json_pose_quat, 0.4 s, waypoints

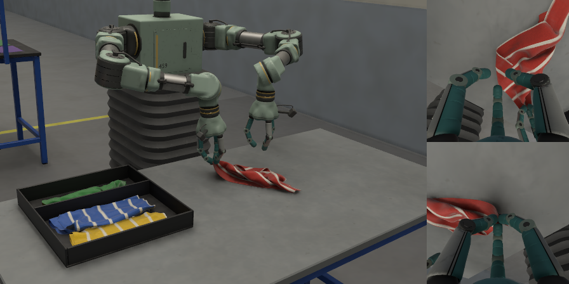R 506 -99 63, 3 13 -99, -100 -6 -4, 3, tips 0 -9 146, 8 5 146, -9 5 147. L 546 63 97, -1 0 -100, 95 -32 -1, 30, tips 0 24 147, 20 -11 147, -20 -12 147. Base. Camera 1668 -1005 655, -74 58 -34, 60 80 4
{"right": {"position": [0.506, -0.099, 0.063], "rotation": [0.060, -0.728, 0.682, 0.032], "gripper": 0.003, "thumb": [0.000, -0.009, 0.146], "index": [0.008, 0.005, 0.146], "middle": [-0.009, 0.005, 0.147]}, "left": {"position": [0.546, 0.063, 0.097], "rotation": [0.002, -0.812, -0.584, 0.003], "gripper": 0.030, "thumb": [0.000, 0.024, 0.147], "index": [0.020, -0.011, 0.147], "middle": [-0.020, -0.012, 0.147]}, "base": [0.000, 0.000, 0.000]}

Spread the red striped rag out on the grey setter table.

{"right": {"position": [0.505, -0.100, 0.063], "rotation": [0.087, -0.715, 0.693, 0.045], "gripper": 0.030, "thumb": [0.000, 0.017, 0.130], "index": [-0.024, -0.014, 0.120], "middle": [0.023, -0.013, 0.120]}, "left": {"position": [0.548, 0.045, 0.074], "rotation": [0.003, -0.888, -0.461, 0.001], "gripper": 0.031, "index": [0.019, -0.012, 0.147]}}
